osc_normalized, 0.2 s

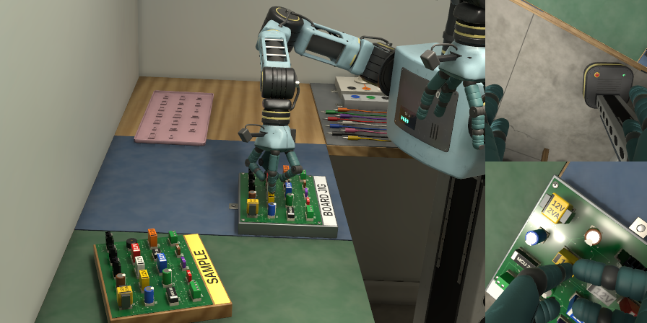R 492 -7 75, 12 24 -96, 18 -96 -22, 0, tips 1 0 133, 19 13 106, -19 13 105, -19 -13 106. L 400 404 355, 0 0 -100, 0 -100 0, 112, tips 19 66 131, 19 -66 131, -19 -66 131, -19 66 131. Base. Camera 1200 1217 755, -42 -81 -40, -90 44 5

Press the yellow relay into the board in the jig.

[-0.003, 0.004, -0.007, 0.000, 0.000, 0.000, 1.00, 0.000, 0.000, 0.000, 0.000, 0.000, 0.000, 0.000, 0.000, 0.000, 0.000, 0.000, 0.000, -0.002, -0.001, 0.001, 0.000, 0.000, 0.000, -1.00, 0.000, 0.000, 0.000, 0.000, 0.000, 0.000, 0.000, 0.000, 0.000, 0.000, 0.000, 0.000, 0.000, 0.000, 0.000]
